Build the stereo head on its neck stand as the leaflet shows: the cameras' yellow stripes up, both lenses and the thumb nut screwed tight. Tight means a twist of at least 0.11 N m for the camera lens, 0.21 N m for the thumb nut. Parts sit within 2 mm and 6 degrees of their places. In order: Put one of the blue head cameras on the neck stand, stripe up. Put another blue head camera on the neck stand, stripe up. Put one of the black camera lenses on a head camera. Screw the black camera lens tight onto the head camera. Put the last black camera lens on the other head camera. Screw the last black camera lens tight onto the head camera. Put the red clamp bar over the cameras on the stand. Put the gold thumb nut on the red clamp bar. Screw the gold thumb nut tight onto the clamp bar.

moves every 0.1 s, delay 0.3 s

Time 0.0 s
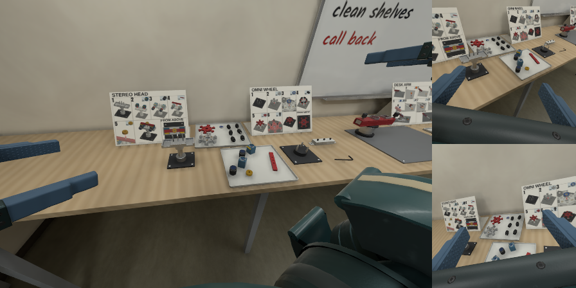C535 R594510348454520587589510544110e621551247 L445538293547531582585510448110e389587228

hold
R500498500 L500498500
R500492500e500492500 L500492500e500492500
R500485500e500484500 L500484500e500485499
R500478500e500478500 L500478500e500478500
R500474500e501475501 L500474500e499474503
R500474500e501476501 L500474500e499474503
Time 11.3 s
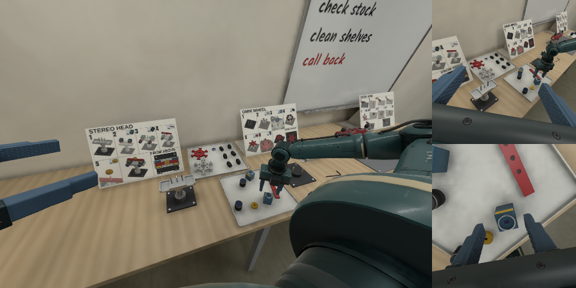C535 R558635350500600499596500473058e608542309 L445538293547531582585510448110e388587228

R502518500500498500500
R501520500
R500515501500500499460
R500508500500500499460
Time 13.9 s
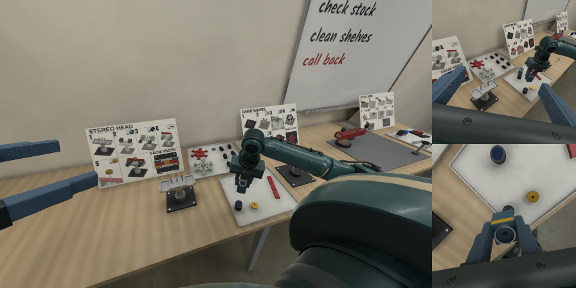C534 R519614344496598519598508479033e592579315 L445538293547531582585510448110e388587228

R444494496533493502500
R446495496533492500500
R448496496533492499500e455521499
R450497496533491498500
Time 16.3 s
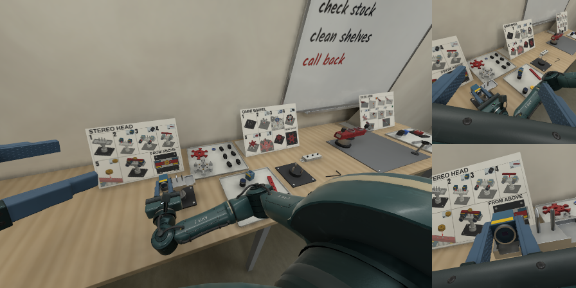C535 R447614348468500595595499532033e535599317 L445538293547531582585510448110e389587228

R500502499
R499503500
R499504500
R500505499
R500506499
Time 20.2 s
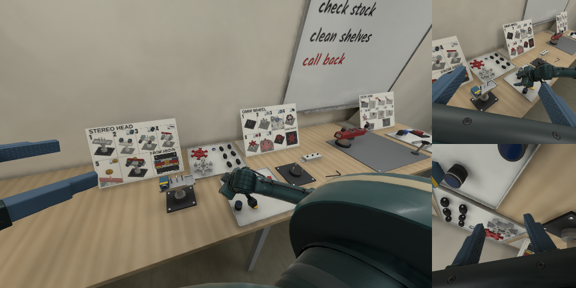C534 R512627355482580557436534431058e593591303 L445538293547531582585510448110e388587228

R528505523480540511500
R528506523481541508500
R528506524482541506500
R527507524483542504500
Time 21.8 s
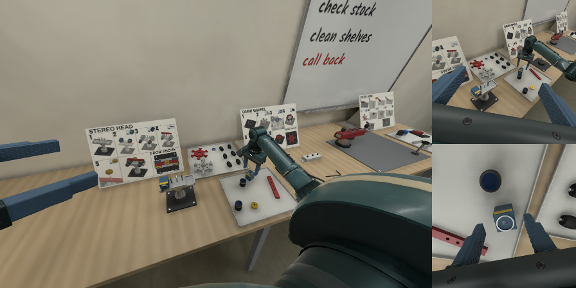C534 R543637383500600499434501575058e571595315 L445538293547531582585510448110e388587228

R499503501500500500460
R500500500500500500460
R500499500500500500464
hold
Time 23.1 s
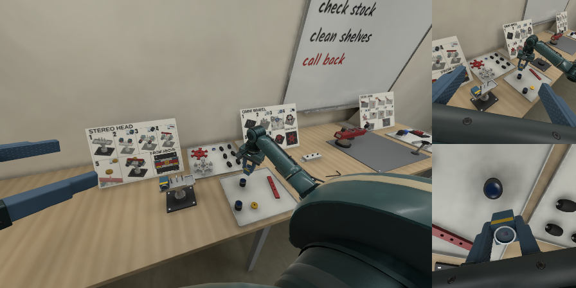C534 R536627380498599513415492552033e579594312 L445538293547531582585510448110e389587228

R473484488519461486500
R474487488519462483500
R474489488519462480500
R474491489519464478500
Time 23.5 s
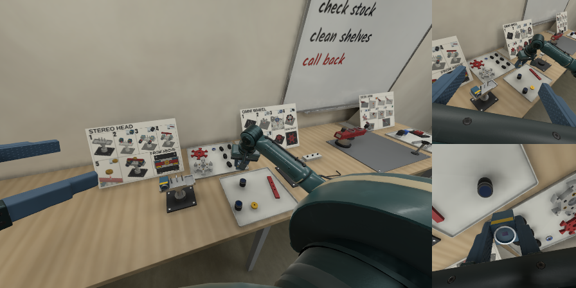C535 R525617374495592538400498491033e585590311 L445538293547531582585510448110e389587228

R474492489519465476500
R474493489518467474500
R474494489518468472500
R474496489519470470500
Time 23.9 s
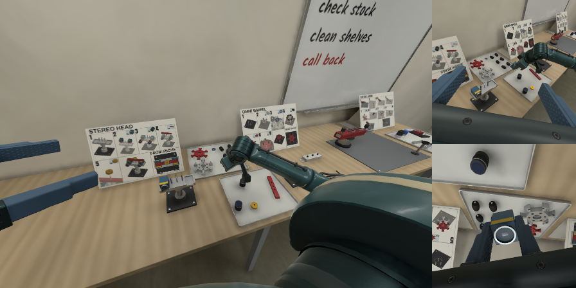C535 R513613369494580560425536445033e586586314 L445538293547531582585510448110e388587228

R474497490520471469500
R475498490519473468500
R475498490519474466500
R475499490520476465500
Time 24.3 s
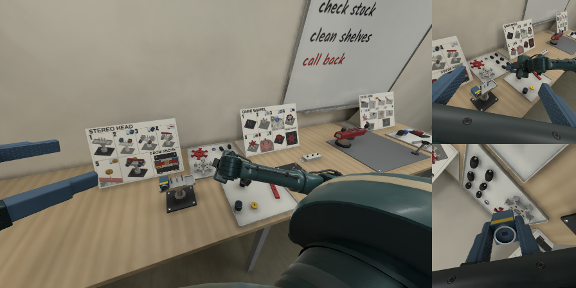C535 R502611364492563577479575437033e580586318 L445538293547531582585510448110e388587228

R474500490521478464500
R475501491521480464500
R475502492522481463500
R475503492523483463500
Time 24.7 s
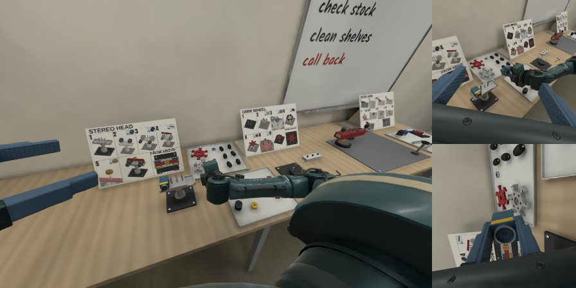C535 R492610360487543589541584465033e572588321 L445538293547531582585510448110e388587228

R475504492523485463500e477498509
R476505494522487465500
R479505496521490468500
R483506498518493474500
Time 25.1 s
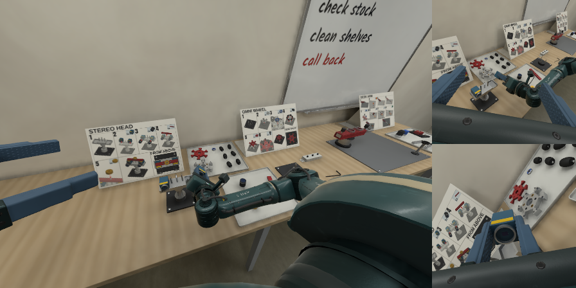C535 R482611357481524595581559502033e565589324 L445538293547531582585510448110e388587228

R487506500514495481500
R493504500508497489500
hold
hold
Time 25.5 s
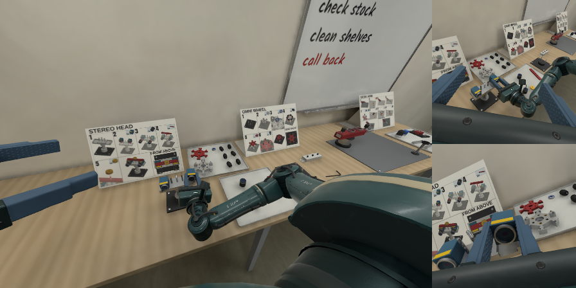C535 R473613355472505596596511527033e556588326 L445538293547531582585510448110e388586228

hold
R500501501
R500502501
R500504500
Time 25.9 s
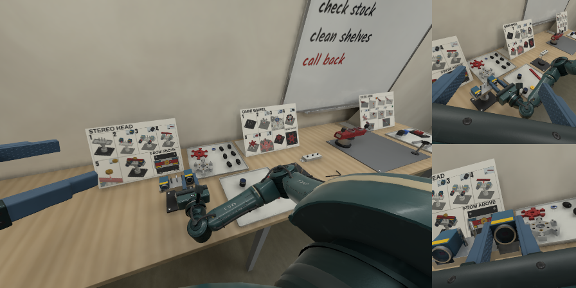C535 R471614355470501595595499530033e554588326 L445538293547531582585510448110e388587228

R500505499
R500505500
R500505500
R500506500
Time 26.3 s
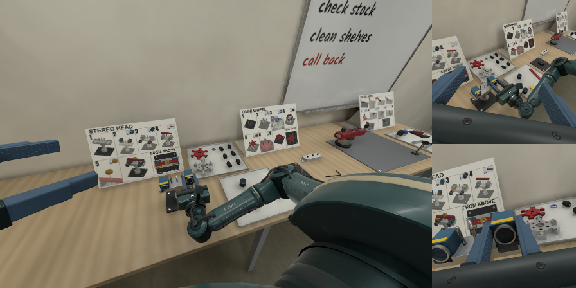C535 R471615355470501595595499530033e554588326 L445538293547531582585510448110e388587228

R500505500
R500503500
hold
hold
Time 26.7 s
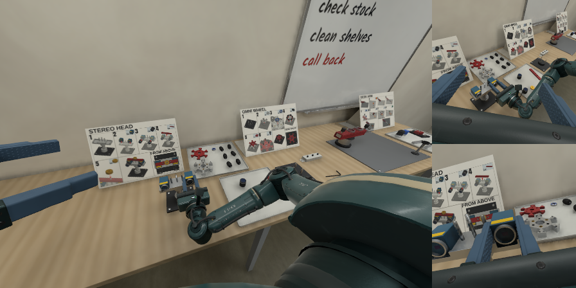C534 R471618355470500595595499530033e554590326 L445538293547531582585510448110e388587228

R500503500499500500514
R500503500499500500510
R500502500500500500500
R500500500
hold
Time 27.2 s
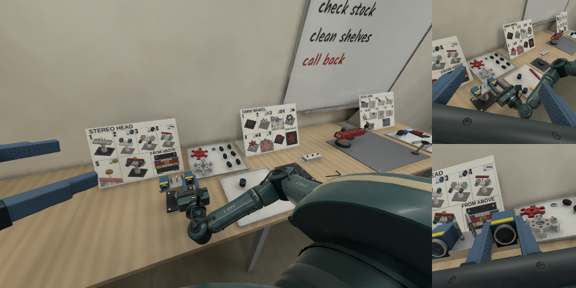C534 R471618355470501595595499530041e554590325 L445538293547531582585510448110e388587228

hold
R504500490
R509500479498500500512e503502498
R520504470490502500500e512502496
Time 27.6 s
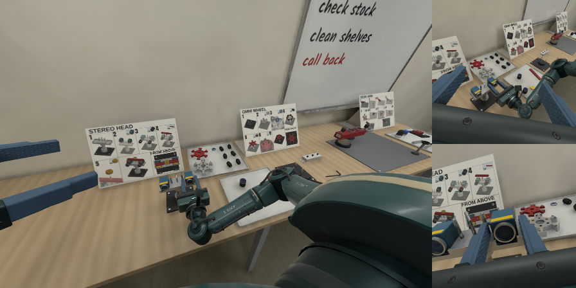C535 R471618355470500595595499530043e554590325 L445538293547531582585510448110e388587228

R532507469481505500500e522501495
R542510481473507501500e534494496
R546512496468508502500e544482499
R547514510466509502500e549470501
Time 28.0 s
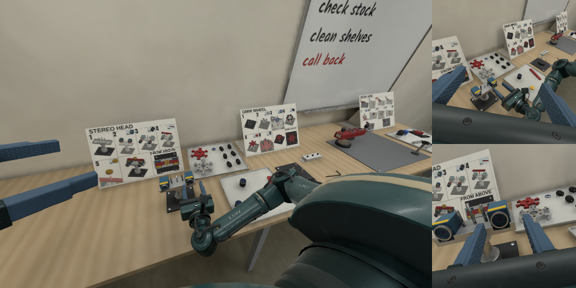C535 R480620344473514595596503527055e559591324 L445538293547531582585510448110e389587228

R545514518466509502500
R544513524466508502500
R543512528466508501500
R543512531466508499500
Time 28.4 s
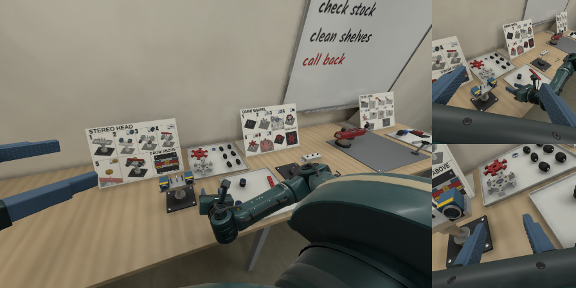C535 R499626347484558580598515509055e579579324 L445538293547531582585510448110e388587228

R542512532466507498500
R541512533466507498500
R539511532467506497500
R533511525471504496500
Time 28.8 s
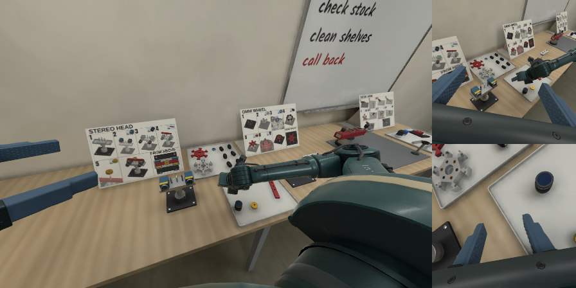C534 R518631360492589544599514490055e593562321 L445538293547531582585510448110e389587228

R525510516476502495500
R514506508486501496500
hold
hold
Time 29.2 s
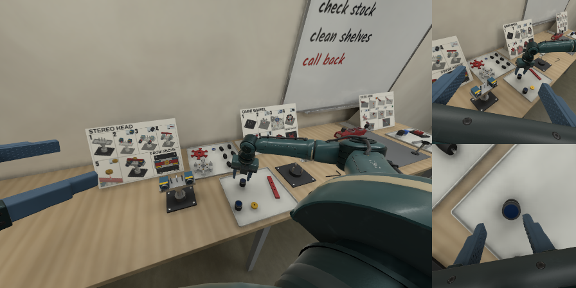C535 R531635370498600507598503479055e592561323 L445538293547531582585510448110e388587228

R501500499
R501503500
R501513500
R500524499
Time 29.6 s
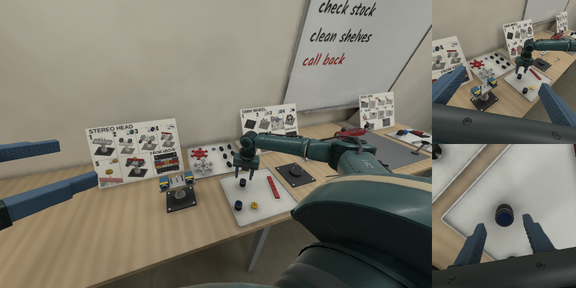C534 R533636372501600499598499479055e589562325 L445538293547531582585510448110e388587228

R500526499
R500521500500500500460
R500511500500500500460
R500504500500500500460
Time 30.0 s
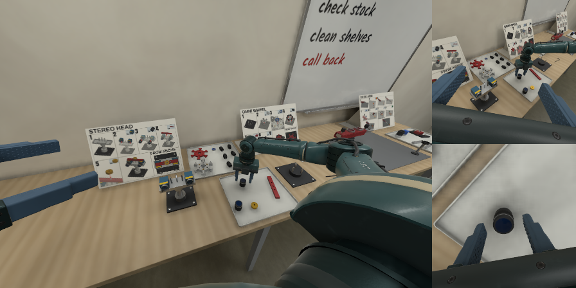C535 R534643371501600499598499479055e588564325 L445538293547531582585510448110e388587228

R500500500500500500460
hold
hold
hold
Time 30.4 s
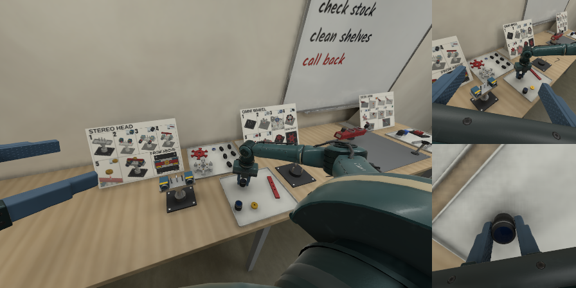C535 R534647371501600499598499479030e586566325 L445538293547531582585510448110e388587228

hold
R482490490506498502500 L496511516497502502460
R465480479513496504500 L492523533494504504460
R455479474520493505500 L493533540492505504460
R452483473525492506500 L496537539492505505460
R449485471529491506500e493509502 L499540539492505505460
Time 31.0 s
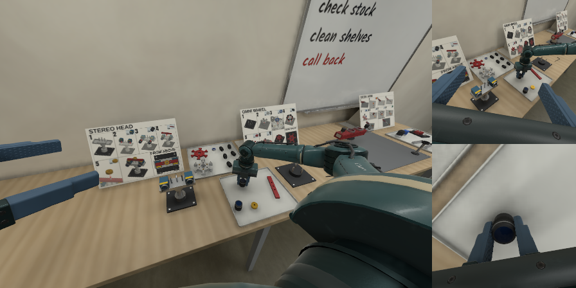C535 R528644368499600505598502481030e588565324 L444541297548534580583510446104e389587229

R448484471531490505500 L500542538491505505460
R447483473532490505500 L501543536491505505460
R447484474532491504500 L502543535492505506460
R447484475533493503500 L503543534492505505460e514501518
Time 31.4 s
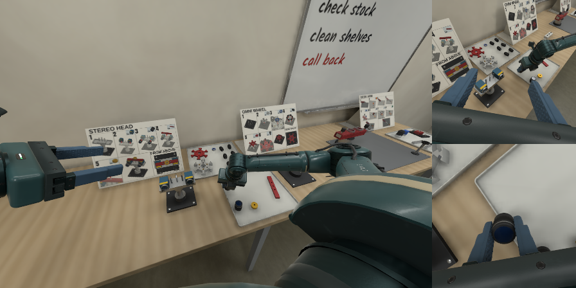C534 R508636356488590542599514497030e585569325 L443557314552547572578508438068e393589233

R446483475535494502500 L503544534492506505460e515501520
R445482476535494501500 L503545533492506505464
R444482478535495501500 L503545533492505505500
R446482483534497500500 L503544532492505505500
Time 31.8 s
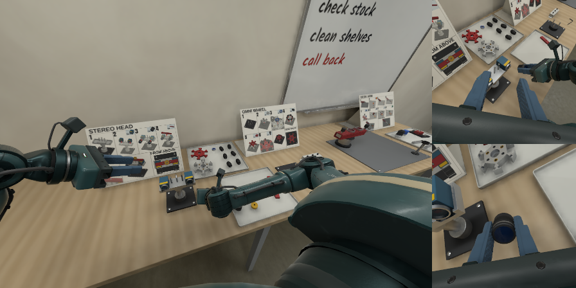C535 R488631346478565572598516515030e571582326 L444573328553558562573506432036e397589239

R450484489530498500500 L504543530493505504500
R459487497521498500500e455502492 L503538526495504503500
R470491504512499500500 L502531520496502503500
R483495505505500500500 L501518511
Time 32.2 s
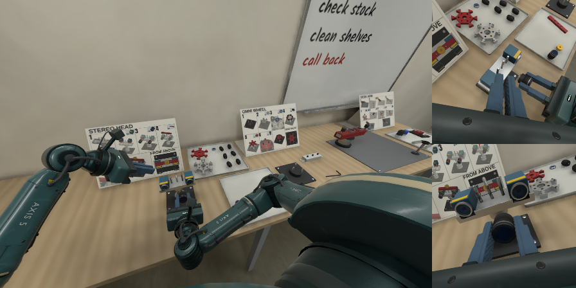C535 R462622337471516594596504529030e538596320 L446594344553569548566502425000e405587251

L500506504
hold
hold
hold
